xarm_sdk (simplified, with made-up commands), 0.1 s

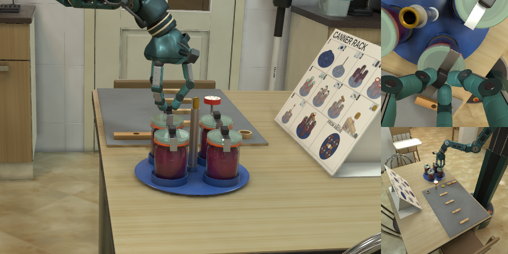R 353 -344 144, 0 0 -100, -97 26 0, 12, tips 0 -19 154, 10 6 153, -10 6 154. Base. Camera -92 -1592 509, 36 88 -30, 93 -36 5
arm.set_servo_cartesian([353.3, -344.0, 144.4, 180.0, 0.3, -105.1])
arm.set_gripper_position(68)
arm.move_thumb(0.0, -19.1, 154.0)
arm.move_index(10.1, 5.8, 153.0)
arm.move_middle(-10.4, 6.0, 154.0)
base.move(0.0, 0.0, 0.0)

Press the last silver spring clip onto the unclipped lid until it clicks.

arm.set_servo_cartesian([353.3, -344.1, 135.3, 180.1, 0.2, -105.1])
arm.set_gripper_position(0)
arm.move_thumb(0.0, -2.1, 145.9)
arm.move_index(1.2, 0.7, 148.0)
arm.move_middle(-2.8, 1.2, 149.9)
base.move(-0.2, 0.0, 0.0)
